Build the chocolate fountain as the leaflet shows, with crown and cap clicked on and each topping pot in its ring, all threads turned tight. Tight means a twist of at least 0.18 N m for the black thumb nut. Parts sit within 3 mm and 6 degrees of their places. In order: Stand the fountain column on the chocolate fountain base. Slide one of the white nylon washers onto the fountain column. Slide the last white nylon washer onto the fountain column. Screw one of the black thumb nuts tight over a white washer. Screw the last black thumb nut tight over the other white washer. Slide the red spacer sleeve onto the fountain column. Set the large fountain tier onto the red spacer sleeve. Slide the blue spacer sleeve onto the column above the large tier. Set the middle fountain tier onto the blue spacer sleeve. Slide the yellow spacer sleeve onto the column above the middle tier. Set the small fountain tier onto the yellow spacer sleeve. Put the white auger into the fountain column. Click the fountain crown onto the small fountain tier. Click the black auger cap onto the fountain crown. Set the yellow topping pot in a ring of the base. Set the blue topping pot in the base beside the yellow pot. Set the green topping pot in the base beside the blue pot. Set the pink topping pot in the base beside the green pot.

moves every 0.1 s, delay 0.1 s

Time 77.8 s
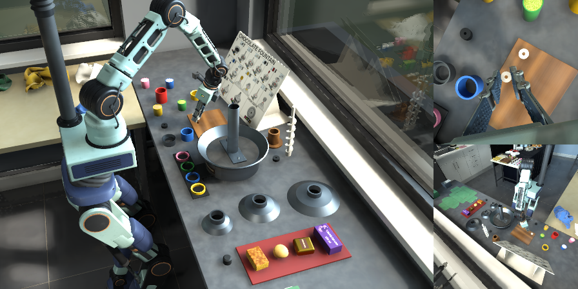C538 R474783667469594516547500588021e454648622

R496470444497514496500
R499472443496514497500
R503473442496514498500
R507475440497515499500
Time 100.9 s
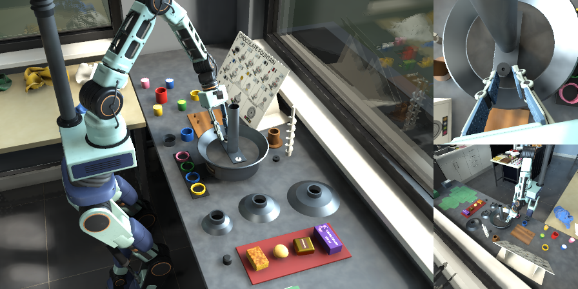C538 R503772620528591468424501435030e447635613

R504500506
R490500522
R483500522
R485500511
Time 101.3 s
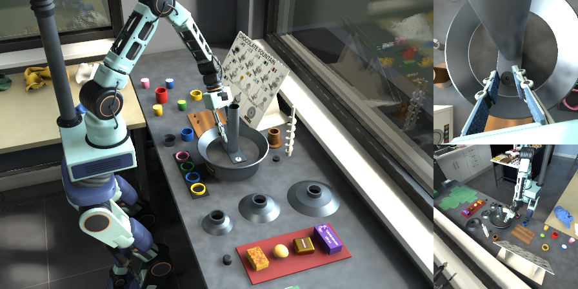C538 R505772620526591467423499436030e448637613

R495500493
R510500477
R518500477
R515500489
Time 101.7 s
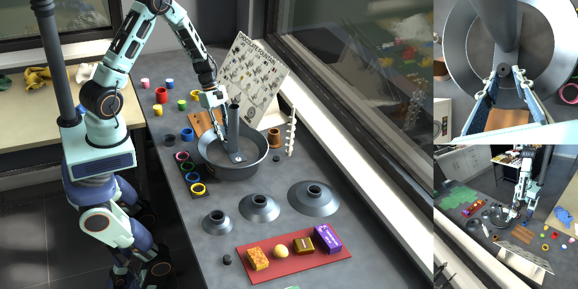C538 R503772620528591469424501435030e447635613

R504500506
R490500522
R482500522
R485499511
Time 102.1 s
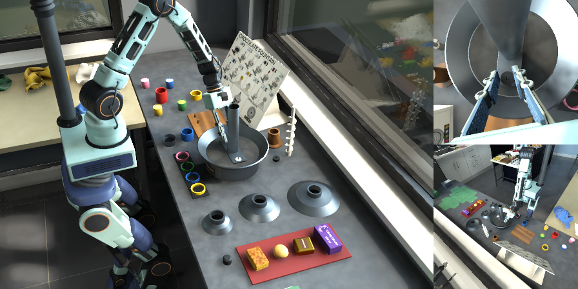C538 R505772620526591467423499436030e448637613

R496499493
R511500477
R518501477
R515501488
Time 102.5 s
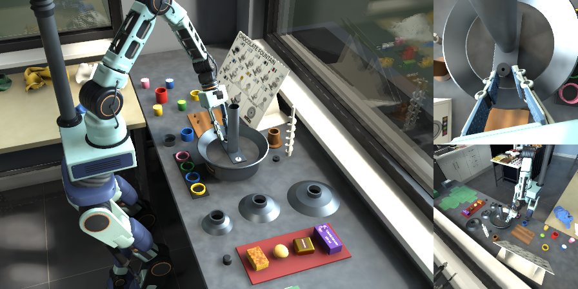C538 R503772620528591469424501435030e447635613

R504500507
R490500522
R482500523
R484500511
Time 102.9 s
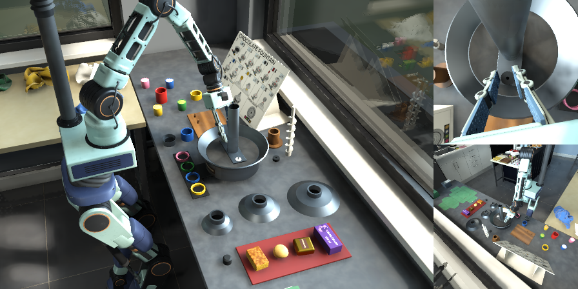C538 R505772619526591467423499436030e448637613

R496499492
R511500477
R518500477
R515500489
